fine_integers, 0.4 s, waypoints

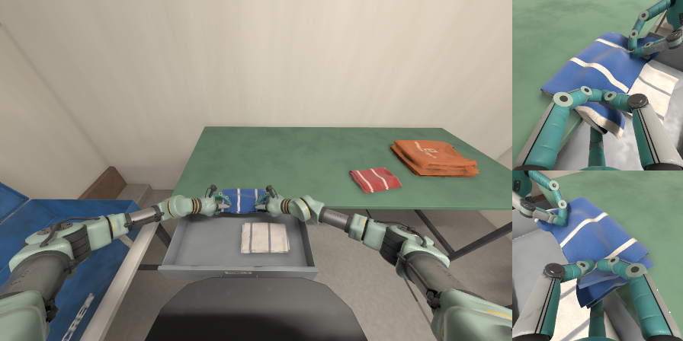R 587 -10 822, 48 69 -54, 56 -72 -42, 7, tips 0 -13 144, 10 2 143, -11 4 143. L 590 129 822, 48 -69 -54, -55 -72 43, 5, tips 0 10 144, 7 4 140, -11 -9 144. Base. Head 0 42. Camera 110 1 1463, 74 0 -67, 0 -100 0
58672,-1002,82228,-22492,-5011,-9205,729,0,-1323,14419,991,242,14284,-1063,440,14320,58991,12903,82182,22466,-4936,9226,531,0,976,14407,667,373,13966,-1107,-948,14370,0,0,0,14,7331

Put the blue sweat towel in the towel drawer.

58700,-1082,82550,-22504,-5092,-9215,2617,0,1354,12631,-2112,-1237,11543,2226,-1264,11523,58948,12946,82550,22484,-4974,9255,2628,0,-1654,12529,-2054,1176,11750,2033,1207,11483,-3,54,2,66,7323
